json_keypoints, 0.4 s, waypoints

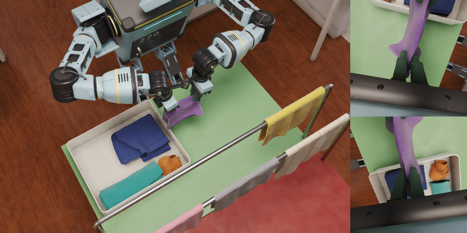R 442 -138 1041, -1 21 -98, 100 -1 -1, 8. L 446 -39 1039, 0 -23 -97, -100 0 0, 9. Base. Camera 1151 -476 2372, -44 22 -87, 51 86 -4
{"right": {"points": [442.5, -163.1, 1158.3, 427.8, -137.7, 1041.1, 455.6, -138.0, 1040.9]}, "left": {"points": [445.7, -11.3, 1155.5, 431.7, -38.6, 1038.6, 460.4, -38.5, 1038.7]}, "base": [0.0, 0.0, 0.000]}

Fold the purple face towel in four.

{"right": {"points": [442.7, -163.9, 1158.2, 429.0, -139.0, 1040.9, 454.3, -139.2, 1040.7]}, "left": {"points": [445.8, -12.2, 1155.6, 433.1, -39.2, 1038.6, 458.9, -39.2, 1038.7]}, "base": [-0.5, -62.4, 0.000]}
